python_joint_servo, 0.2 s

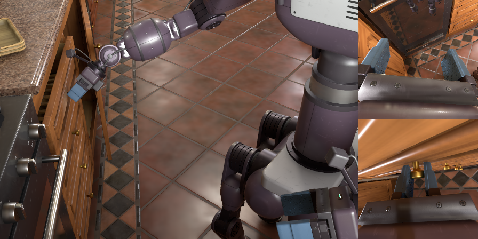R joints -15 34 29 86 -112 26 9, 370 -705 687, 74 -26 -62, -62 -62 -48, 22. L joints 14 19 -8 121 63 -59 114, 538 104 862, 45 -82 -35, -87 -31 -39, 94. Torso joints 183. Camera 968 228 1385, -61 -51 -61, -63 78 -1
right.servo_j([-0.257, 0.594, 0.511, 1.496, -1.959, 0.461, 0.165])
right.gripper.move(0.022)
left.servo_j([0.252, 0.336, -0.137, 2.111, 1.107, -1.031, 1.982])
left.gripper.move(0.094)
torso.move(0.183)

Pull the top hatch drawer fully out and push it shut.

right.servo_j([-0.347, 0.515, 0.518, 1.622, -2.014, 0.452, 0.199])
right.gripper.move(0.000)
left.servo_j([0.251, 0.336, -0.136, 2.112, 1.109, -1.031, 1.980])
